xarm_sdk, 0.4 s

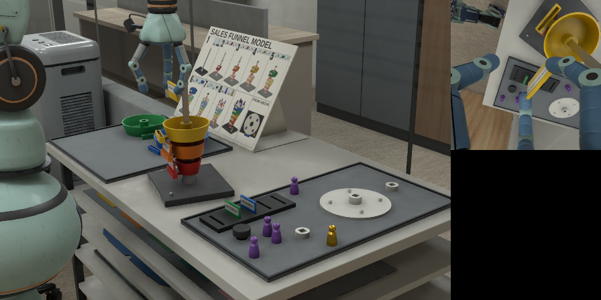R 291 -2 1048, -4 0 -100, 99 -13 -4, 59, tips 0 -43 146, 30 18 148, -31 17 148. Base. Camera -327 -1188 1389, 51 79 -34, 83 -55 -3
arm.set_servo_cartesian([290.8, -1.7, 1048.1, -177.6, 0.3, 82.6])
arm.set_gripper_position(356)
arm.move_thumb(0.0, -43.2, 146.4)
arm.move_index(29.8, 18.2, 148.2)
arm.move_middle(-30.6, 17.1, 147.7)
base.move(0.0, 0.0, 0.0)

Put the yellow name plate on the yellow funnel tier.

arm.set_servo_cartesian([283.2, 57.6, 982.6, -175.1, 0.2, 76.2])
arm.set_gripper_position(264)
arm.move_thumb(0.0, -43.4, 146.4)
arm.move_index(12.2, 16.4, 143.7)
arm.move_middle(-13.8, 15.7, 143.5)
